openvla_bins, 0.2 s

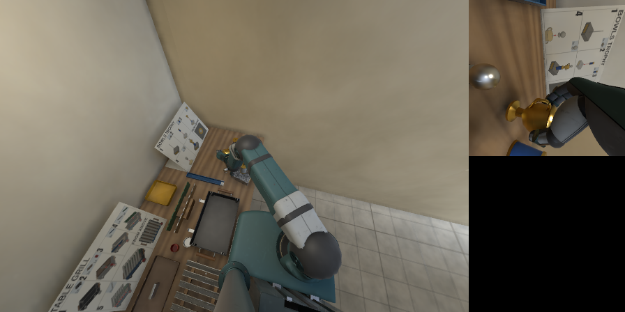R -63 -15 1112, 25 -25 94, -94 -29 18, 48, tips 15 13 124, 22 75 125, 4 77 125. Camera 1026, 0 -52 -85

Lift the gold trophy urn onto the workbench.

128 131 134 129 127 129 86 128 128 128 128 128 128 128 128 128
